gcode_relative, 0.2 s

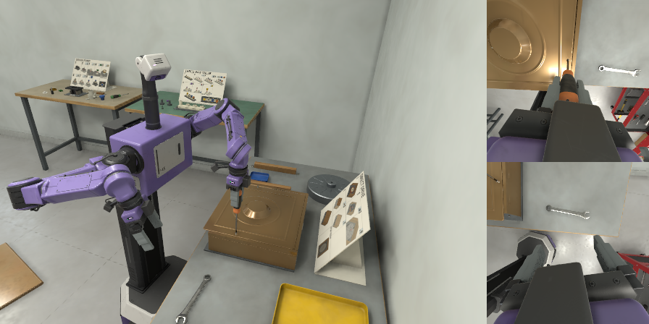R 377 -408 275, 34 16 -93, 42 -91 0, 94. L 509 -94 254, 0 -1 -100, 5 -100 1, 30. Base. Camera 942 -961 941, -38 80 -47, 89 45 3

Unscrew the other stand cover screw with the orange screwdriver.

T1 G91 G1 X0.0 Y0.0 Z0.0 A0.0 B0.0 C0.0 S94.0
T2 G91 G1 X-0.5 Y-0.3 Z0.0 A0.0 B-0.4 C4.2 S0.2
